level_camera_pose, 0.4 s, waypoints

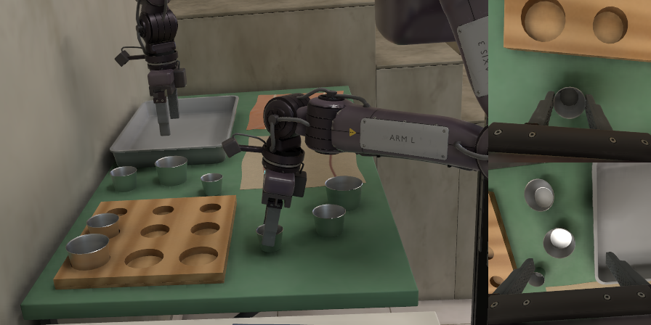R -196 424 1389, 0 100 0, 7 0 100, 110. L 1 520 1021, -22 97 1, 6 0 100, 46. Base. Camera 556, -3 36 93, 100 8 0
R451606597500600500507500600110 L500630505478597501506500600046 B500500500

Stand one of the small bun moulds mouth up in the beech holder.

L499620506478597501506500600043
